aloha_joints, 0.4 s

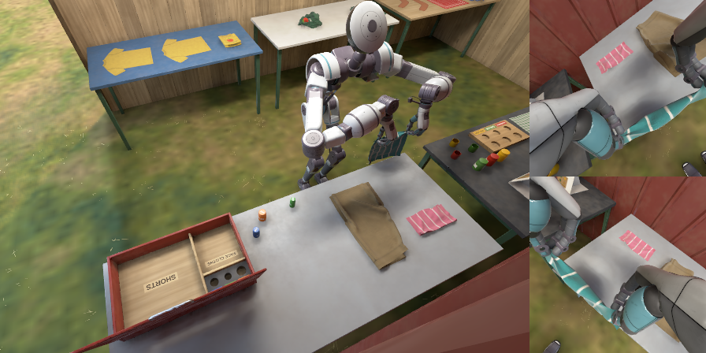R joints 99 35 -73 134 72 -99 85, 467 15 236, -38 1 -92, 91 17 -38, 0, tips 22 52 151, 30 70 154, 6 66 152. L joints 76 62 -44 139 73 -104 63, 474 225 237, -39 1 -92, -92 3 39, 0, tips 22 -51 151, 30 -70 153, 6 -70 152. Torso joints 469. Base. Camera 1280 -1078 1369, -57 25 -78, 39 92 0
[1.320, 1.088, -0.767, 2.426, 1.275, -1.808, 1.102, 0.00, 0.022, -0.051, 0.151, 0.030, -0.070, 0.153, 0.006, -0.070, 0.152, 1.728, 0.610, -1.273, 2.337, 1.253, -1.734, 1.483, 0.00, 0.022, 0.052, 0.151, 0.030, 0.070, 0.154, 0.006, 0.066, 0.152, 0.469, 0.000, 0.000, 0.000]

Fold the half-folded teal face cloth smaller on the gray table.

[1.370, 1.122, -0.870, 2.414, 1.422, -1.809, 1.135, 0.00, 0.023, -0.061, 0.148, 0.030, -0.062, 0.150, 0.006, -0.070, 0.152, 1.681, 0.609, -1.266, 2.323, 1.380, -1.721, 1.504, 0.00, 0.024, 0.063, 0.147, 0.030, 0.060, 0.150, 0.006, 0.065, 0.152, 0.469, 0.000, 0.000, 0.000]
